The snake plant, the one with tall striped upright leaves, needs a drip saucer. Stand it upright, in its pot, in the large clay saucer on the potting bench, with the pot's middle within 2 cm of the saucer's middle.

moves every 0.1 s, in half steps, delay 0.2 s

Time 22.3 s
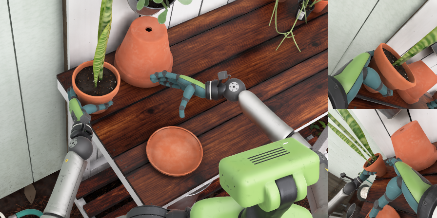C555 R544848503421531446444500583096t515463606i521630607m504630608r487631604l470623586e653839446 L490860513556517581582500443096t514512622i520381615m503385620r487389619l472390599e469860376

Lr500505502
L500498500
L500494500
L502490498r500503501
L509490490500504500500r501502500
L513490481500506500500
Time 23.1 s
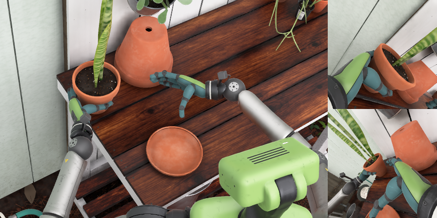C555 R544848503421531446444500583096t515463606i521630607m504630608r487631604l470623586e653839446 L490860511557517580581500442096t512511622i520381615m503385620r487388618l472390599e468859375

L532494458502514500500t507464503r500506502
L539494452502516500500
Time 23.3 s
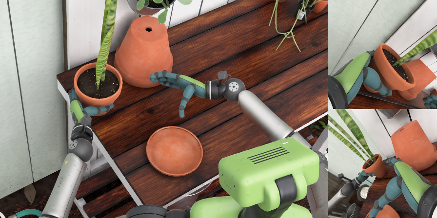C555 R544848503421531446444500583096t515463606i521630607m504630608r487631604l470623586e653839446 L492860508559517579580500440096t511511622i520381615m503385620r487388618l472390599e466857372

L545494448500520500500
L549488444500522500500
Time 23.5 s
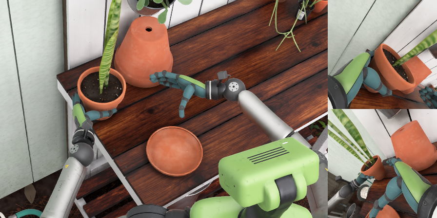C555 R544848503421531446444500583096t515463606i521630607m504630608r487631604l470623586e653839446 L496860504563517576577500436096t512510622i520381615m503385620r486388618l472390599e465856368

L549490446500520500500
L549492452500520500500t509465502r501506502
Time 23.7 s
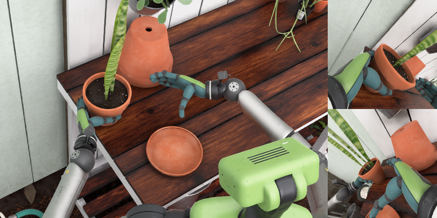C555 R544848503421531446444500583096t515463606i521630607m504630608r487631604l470623586e653839446 L501860498568517571572500431096t512510622i519381615m502385620r486388619l472390599e463853364

L542494460500518498500
L538496466500516498500
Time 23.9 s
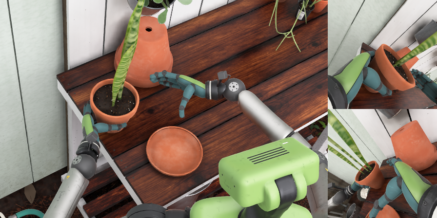C555 R544848503421531446444500583096t515463606i521630607m504630608r487631604l470623586e653839446 L506859492572517567568500426096t511510622i520382616m502385620r486388619l472390599e462851361

L532498472500514500500
L525502475500512500500
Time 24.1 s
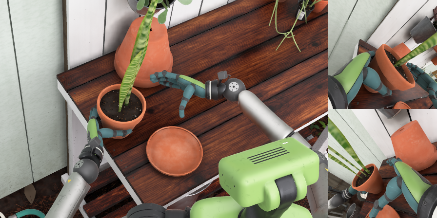C555 R544848503421531446444500583096t515463606i521630607m504630608r487631604l470623586e653839446 L511859488576517562563500423096t511510622i520382616m502385620r486388619l472390599e461850359

L517502481500508498500t510465503i500517506m501515503r500506502
L513502489500506498500
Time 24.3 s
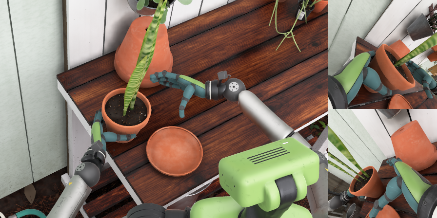C555 R544848503421531446444500583096t515463606i521630607m504630608r487631604l470623586e653839446 L514859485579517559560500420096t512510622i520382616m503385620r486388619l472390599e461849357

L508500494
L504500498498502500500
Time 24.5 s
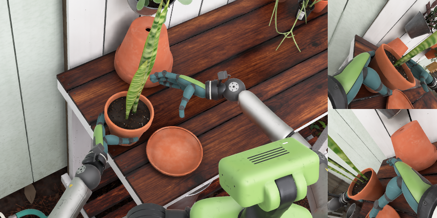C555 R544848503421531446444500583096t515463606i521630607m504630608r487631604l470623586e653839446 L515860483580517557558500418096t513510623i519382616m503385621r486389619l472390599e461849357

hold
L500498500
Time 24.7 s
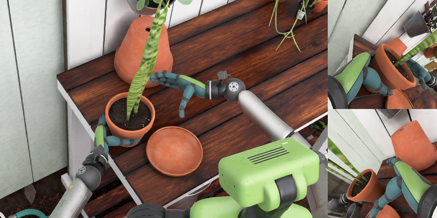C555 R544848503421531446444500583096t515463606i521630607m504630608r487631604l470623586e653839446 L516860483581516556557501418096t514510623i519382616m502385621r486389619l472390599e461849357

R498502498
R490506493 Lt506465502r500504501
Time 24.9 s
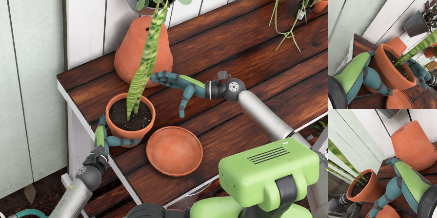C555 R544848503421531446444500583096t515463606i521630607m504630608r487631604l470623586e653839446 L516860483581517556557501418096t514511623i519382616m502386621r486389619l472390599e460849357

R481514485
R467524472
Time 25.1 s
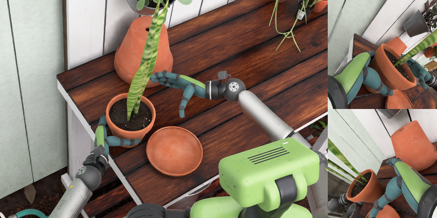C555 R544848503421531447444500583096t515463606i521630607m504630608r487631604l470623586e653839446 L516860483581517556557500418096t514511623i519382616m502386621r486390619l472390599e460849357

R456530464
R444532459
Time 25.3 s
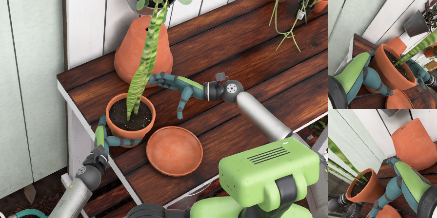C555 R541850501421531446444500583096t515463606i521630607m504630608r487631604l470623586e651841445 L516860483581517556557500418096t514511622i519382616m502386621r486390619l472390599e460849357

R440528457e474512495
R448518461
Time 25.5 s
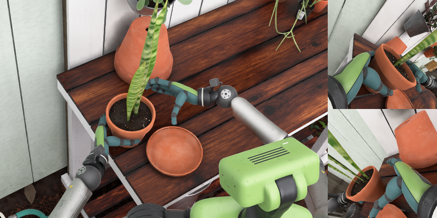C555 R536854497421531446444500583096t515463606i521630607m504630608r487631604l470623586e648844444 L516860483581517556557500418096t514511622i519382616m502386621r486390619l472390599e460849357

R459512470t500503503i500497503m500497503r500496503l502496504
R469506476t500505505i500495505m500495505r500494505l502495505
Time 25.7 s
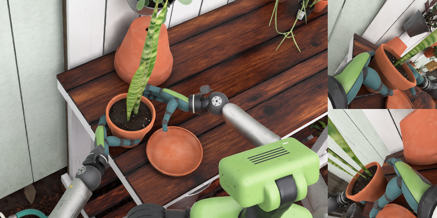C555 R529856492422531446443500582096t515463606i521630607m504630608r487631604l470623586e646844444 L516860483581517556557500418096t514511622i519382616m502386621r486390619l472390599e460849357

R479502485i500495504m500495504
R488502493t500504503i500494505m500494504r500495504 Lt505464502i501515505m502514502r501504501
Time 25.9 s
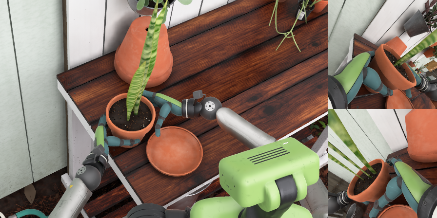C555 R525858489422531446443500582096t515465608i521628608m504629610r487629606l471619590e644845444 L516860483581517556557500418096t514511622i519383616m502386621r486390619l472390599e460849357

Rt500503503i500495504m500495504r500495504
Rt500503502m500497503
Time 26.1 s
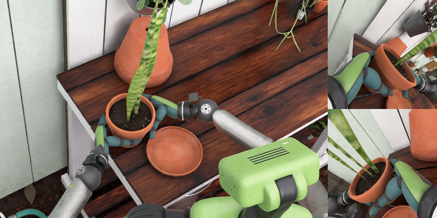C555 R523858487421531446444500583096t515468611i521625611m504625613r487625609l472615594e643845444 L516860483581517556557500418096t514511622i519383616m502386621r486390619l472390599e460849357

Rt500503502i500499500m500495504r500495504l499500500
Rt500504502i500501499m500494504r500495504l499495504
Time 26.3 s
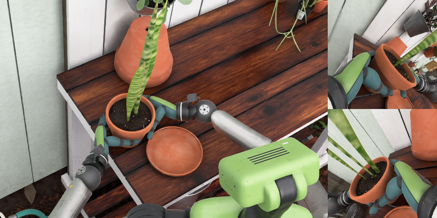C555 R523858487421531446444500583096t515470613i521622614m504622616r487622612l472615594e643845444 L516860483581517556557500418096t513512622i519383616m503386621r486390619l472390599e460848357

Rt500504502i500501499m500494504r500495504
Rt500504502m500494503r500494504l500494505
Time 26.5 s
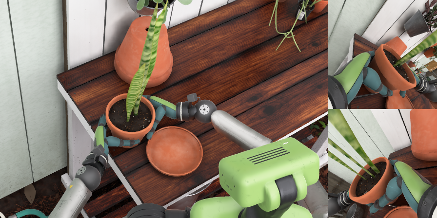C555 R523858487421531446444500583096t515472614i521621614m504619618r487620614l472614595e643845444 L516860483581517556557500418096t513512622i519383616m503386621r486390619l472390599e460849357

Rt500504502m500495503r500494503l500493504
Rt500503502m500495503r500494503l500494504
